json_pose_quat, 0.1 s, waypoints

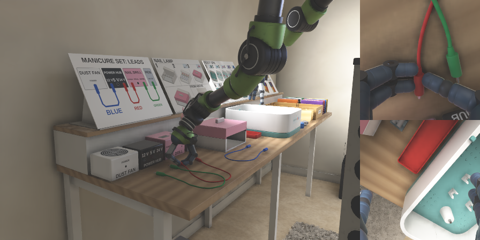R 657 -249 203, 5 0 -100, 92 -39 5, 126, tips 0 -75 146, 12 74 147, -12 74 147. L 437 332 -1, 1 7 -100, 4 100 7, 5, tips 0 11 128, 12 -11 130, -12 -12 130. Base. Camera -458 824 355, 86 -47 -17, -48 -88 0
{"right": {"position": [0.657, -0.249, 0.203], "rotation": [0.013, 0.832, 0.553, 0.023], "gripper": 0.126, "thumb": [0.000, -0.075, 0.146], "index": [0.012, 0.074, 0.147], "middle": [-0.012, 0.074, 0.147]}, "left": {"position": [0.437, 0.332, -0.001], "rotation": [0.003, 0.019, 0.999, 0.033], "gripper": 0.005, "thumb": [0.000, 0.011, 0.128], "index": [0.012, -0.011, 0.130], "middle": [-0.012, -0.012, 0.130]}, "base": [0.000, 0.000, 0.000]}

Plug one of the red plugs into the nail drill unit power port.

{"right": {"position": [0.657, -0.248, 0.203], "rotation": [0.014, 0.832, 0.553, 0.023]}, "left": {"gripper": 0.000, "thumb": [0.000, 0.001, 0.122], "index": [0.012, -0.003, 0.126], "middle": [-0.012, -0.003, 0.126]}, "base": [0.000, 0.000, 0.001]}
